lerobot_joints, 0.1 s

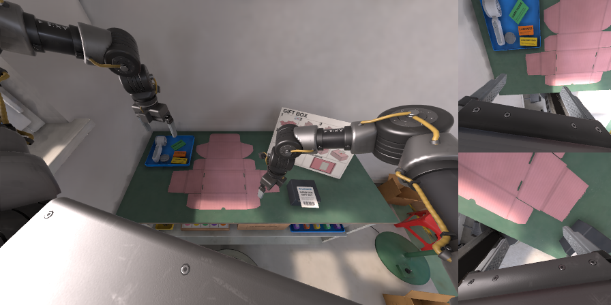R joints 89 5 -116 96 -64 -4 121, 466 -58 925, 0 0 -100, 86 -50 0, 110. L joints 132 48 -145 110 -61 18 144, 478 415 1120, 0 0 -100, 0 -100 0, 110. Torso joints 852. Base. Camera 123 22 1543, 60 18 -78, 29 -96 0
{"right_j1.pos": 88.7, "right_j2.pos": 5.1, "right_j3.pos": -116.3, "right_j4.pos": 96.1, "right_j5.pos": -64.0, "right_j6.pos": -4.0, "right_j7.pos": 120.6, "right_grip.pos": 100, "left_j1.pos": 132.1, "left_j2.pos": 47.5, "left_j3.pos": -144.8, "left_j4.pos": 110.3, "left_j5.pos": -61.1, "left_j6.pos": 18.3, "left_j7.pos": 144.1, "left_grip.pos": 100, "t1.pos": 852.5, "forward.pos": 0.0, "left.pos": 0.0, "turn_left.pos": 0.0}

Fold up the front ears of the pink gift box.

{"right_j1.pos": 86.9, "right_j2.pos": 4.5, "right_j3.pos": -118.0, "right_j4.pos": 93.7, "right_j5.pos": -62.2, "right_j6.pos": -4.7, "right_j7.pos": 115.5, "right_grip.pos": 64, "left_j1.pos": 126.9, "left_j2.pos": 50.1, "left_j3.pos": -140.5, "left_j4.pos": 112.5, "left_j5.pos": -62.7, "left_j6.pos": 13.5, "left_j7.pos": 141.0, "left_grip.pos": 64, "t1.pos": 853.5, "forward.pos": 0.0, "left.pos": 0.0, "turn_left.pos": 0.0}
